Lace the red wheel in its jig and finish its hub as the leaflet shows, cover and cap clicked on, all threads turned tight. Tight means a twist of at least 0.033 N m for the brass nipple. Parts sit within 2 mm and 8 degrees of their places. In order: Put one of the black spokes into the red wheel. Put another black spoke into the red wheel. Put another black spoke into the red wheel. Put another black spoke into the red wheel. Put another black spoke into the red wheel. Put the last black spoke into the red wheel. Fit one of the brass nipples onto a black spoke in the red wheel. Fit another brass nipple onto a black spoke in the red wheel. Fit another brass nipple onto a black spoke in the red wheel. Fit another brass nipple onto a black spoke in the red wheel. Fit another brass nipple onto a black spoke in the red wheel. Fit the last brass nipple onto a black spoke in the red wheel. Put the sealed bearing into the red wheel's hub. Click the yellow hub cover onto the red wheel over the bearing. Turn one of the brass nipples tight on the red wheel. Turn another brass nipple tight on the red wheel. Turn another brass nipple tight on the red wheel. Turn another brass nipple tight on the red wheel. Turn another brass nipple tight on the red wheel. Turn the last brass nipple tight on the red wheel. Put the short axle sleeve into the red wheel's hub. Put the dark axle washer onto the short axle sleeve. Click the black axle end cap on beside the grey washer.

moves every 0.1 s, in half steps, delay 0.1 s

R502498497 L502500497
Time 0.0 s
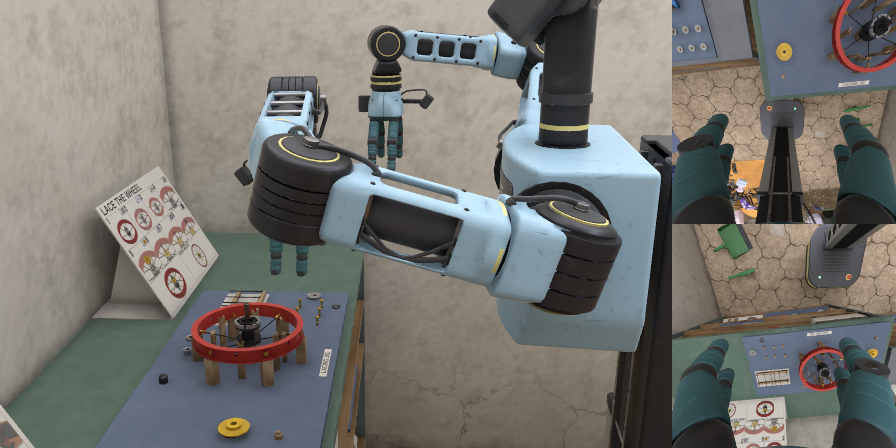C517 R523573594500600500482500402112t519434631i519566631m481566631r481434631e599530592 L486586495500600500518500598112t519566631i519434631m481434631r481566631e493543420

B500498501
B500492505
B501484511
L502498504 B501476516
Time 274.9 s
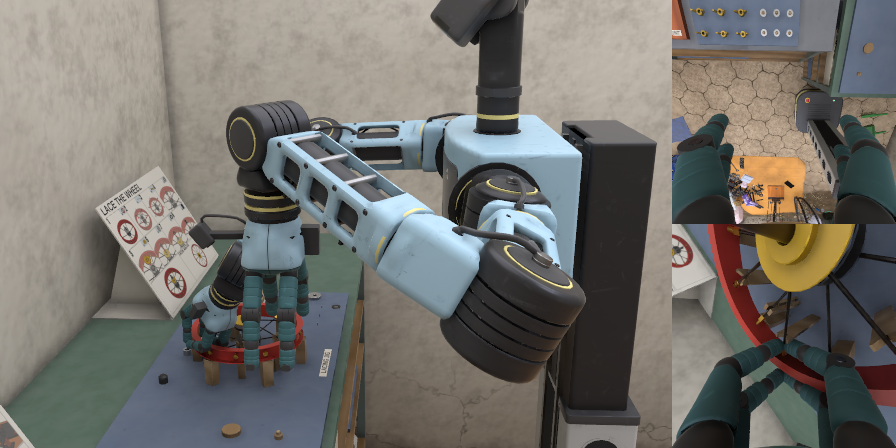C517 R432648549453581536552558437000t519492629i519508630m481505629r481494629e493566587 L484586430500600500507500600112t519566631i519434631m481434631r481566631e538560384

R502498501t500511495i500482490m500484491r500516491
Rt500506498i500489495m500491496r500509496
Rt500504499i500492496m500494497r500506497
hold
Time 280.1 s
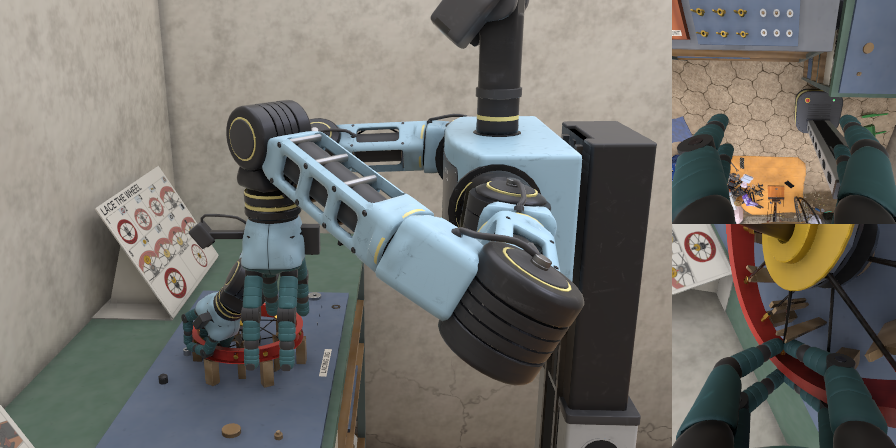C517 R433648549447572545551570449000t519492629i519507629m481505628r481495628e491565580 L484586430500600500507500600112t519566631i519434631m481434631r481566631e538560384

R499494506465512488500
hold
R501498503490502496500
R500498500
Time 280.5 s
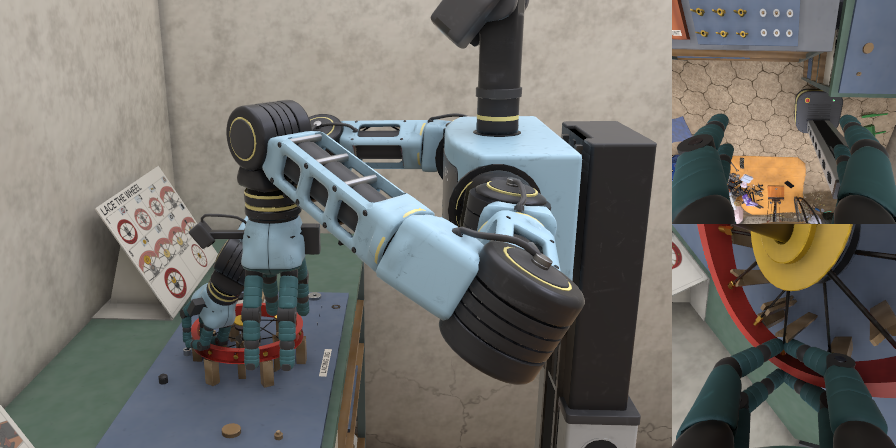C517 R432648549455583533551555434000t519493629i519507629m481505628r481495628e493564587 L484586430500600500507500600112t519566631i519434631m481434631r481566631e538561384

hold
hold
Rt499510496i500485492m500486493r500514493
Rt500503499i500495498m500495498r500505498
R502498501498502499500t500499500i500501500m500501500r500499500
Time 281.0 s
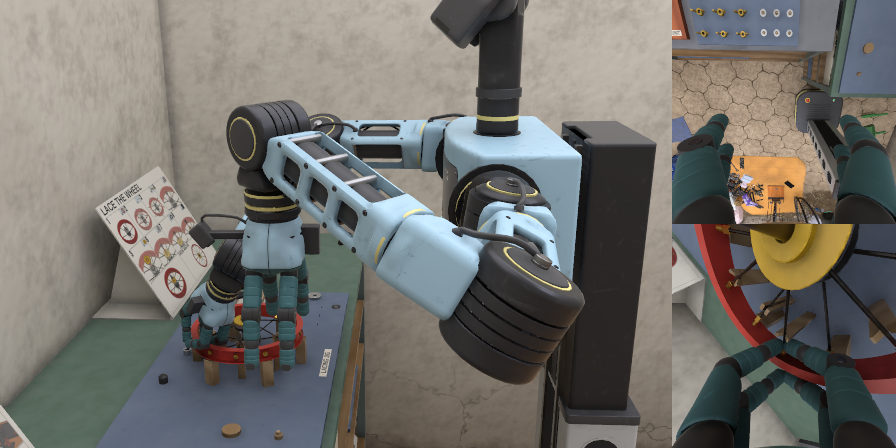C517 R432648549455583532552553433000t519492629i519507629m481505629r481495629e493564588 L484586430500600500507500600112t519566631i519434631m481434631r481566631e538561384

R503494502489504495500
R506490506474508489500
R504486512448518477500t500499499i500501499m500501499r500499499e520498562
R500484519424526467500
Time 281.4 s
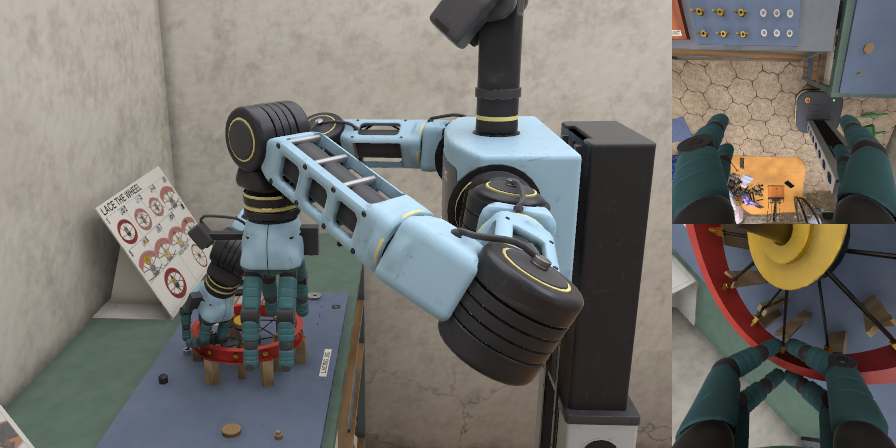C517 R433647549462590523551541424003t519490629i519509629m481507629r481493629e494564593 L484586430500600500507500600112t519566631i519434631m481434631r481566631e538560384

R492488524404534457500i500501500m500501500r500499500
R489494529394538451500t499496502i500503502m500504502r500495502
R487502529393540448500t499499501i500499500m500500501r500500501
R488508528398538448500
